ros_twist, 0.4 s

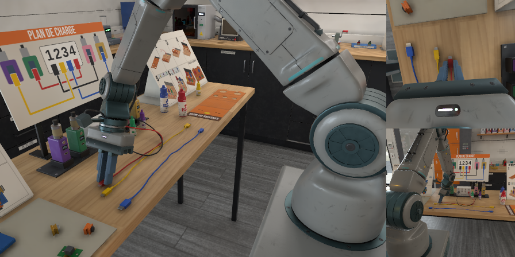R 565 26 15, 1 37 -93, 100 -2 0, 13. Base. Camera 114 460 427, 39 -82 -42, -90 -43 0

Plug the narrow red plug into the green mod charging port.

twist: {linear: {x: 0.000, y: 0.000, z: 0.009}, angular: {x: 0.00, y: -0.01, z: 0.01}}
gripper: {position: 0.000}
cmd_vel: {linear: {x: 0.000, y: 0.000}, angular: {z: 0.000}}
